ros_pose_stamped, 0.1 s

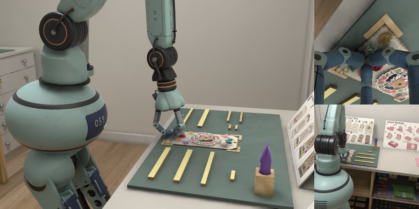R 340 12 21, 15 -2 -99, 96 26 14, 9, tips 0 -13 132, 11 6 132, -10 6 132. Base. Camera 588 -985 446, -28 91 -30, 96 28 -2
pose: {position: {x: 0.3401, y: 0.0124, z: 0.0213}, orientation: {x: 0.608, y: 0.790, z: 0.036, w: 0.067}}
gripper: {position: 0.0087}
thumb: {thumb_x: 0.0000, thumb_y: -0.0127, thumb_z: 0.1323}
index: {index_x: 0.0109, index_y: 0.0060, index_z: 0.1318}
middle: {middle_x: -0.0103, middle_y: 0.0058, middle_z: 0.1319}
base: {forward: 0.0000, left: 0.0000, turn_left: 0.000}

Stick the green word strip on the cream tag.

pose: {position: {x: 0.3401, y: 0.0124, z: 0.0193}, orientation: {x: 0.610, y: 0.789, z: 0.036, w: 0.067}}
gripper: {position: 0.0093}
thumb: {thumb_x: 0.0000, thumb_y: -0.0129, thumb_z: 0.1325}
index: {index_x: 0.0109, index_y: 0.0058, index_z: 0.1316}
middle: {middle_x: -0.0111, middle_y: 0.0066, middle_z: 0.1327}
base: {forward: -0.0001, left: 0.0001, turn_left: 0.000}
